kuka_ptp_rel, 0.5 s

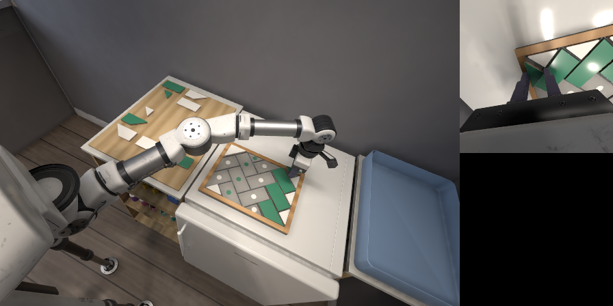R joints 11 106 100 40 72 96 -156, 830 -352 899, 0 0 -100, -96 -27 0, 30. Torso joints 504. Base. Camera 302 -382 1537, 52 31 -80, 65 -75 13

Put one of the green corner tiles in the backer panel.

PTP_REL {A1 0.12, A2 -0.80, A3 0.26, A4 -0.05, A5 0.14, A6 -0.31, A7 -0.01}
GRIP(19.4)
